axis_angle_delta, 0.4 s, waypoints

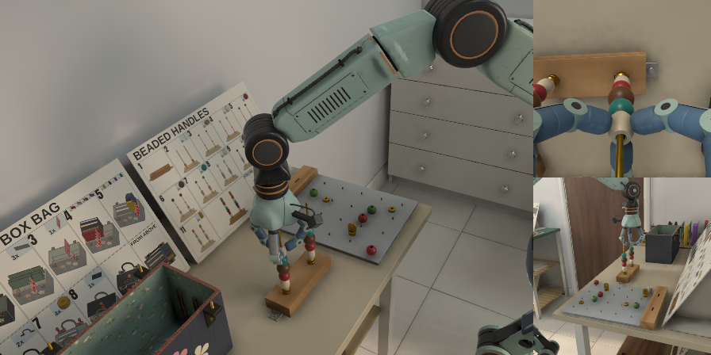R 531 242 940, -1 -1 -100, 73 68 -1, 17, tips 0 -17 132, 14 8 132, -14 7 133. Base. Camera 232 906 1610, 35 -75 -56, -93 -36 -10

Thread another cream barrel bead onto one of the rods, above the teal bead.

position: 0.0 0.0 0.0; gripper: 2.5; thumb: 0.0 -0.3 0.0; index: 0.4 0.3 0.0; middle: -0.4 0.3 0.0
base: 0.0 0.0 0.0
